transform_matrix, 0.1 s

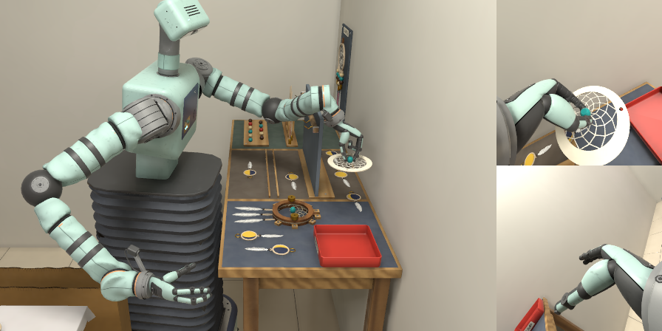R 233 -510 83, 85 53 8, 53 -85 -5, 81, tips 13 -10 103, 18 89 104, 3 90 105. L 604 -50 212, 3 -33 -95, -98 -22 4, 8, tips 13 -22 104, 13 -47 105, 6 -38 53. Base. Camera 462 -1386 798, -12 90 -42, 99 13 0
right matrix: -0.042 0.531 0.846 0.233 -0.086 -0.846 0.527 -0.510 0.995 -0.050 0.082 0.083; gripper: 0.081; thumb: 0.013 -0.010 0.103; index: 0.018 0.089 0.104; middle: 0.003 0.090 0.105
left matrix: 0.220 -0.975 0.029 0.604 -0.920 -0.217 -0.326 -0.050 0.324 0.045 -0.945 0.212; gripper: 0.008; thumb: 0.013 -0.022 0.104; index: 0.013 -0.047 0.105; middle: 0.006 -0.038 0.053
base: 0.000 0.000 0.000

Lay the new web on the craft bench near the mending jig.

right matrix: -0.043 0.532 0.846 0.233 -0.084 -0.845 0.527 -0.510 0.996 -0.049 0.081 0.083
left matrix: 0.348 -0.933 0.093 0.598 -0.880 -0.359 -0.310 -0.070 0.323 0.026 -0.946 0.158; gripper: 0.000; thumb: 0.014 -0.036 0.100; index: 0.016 -0.034 0.100; middle: 0.005 -0.038 0.053
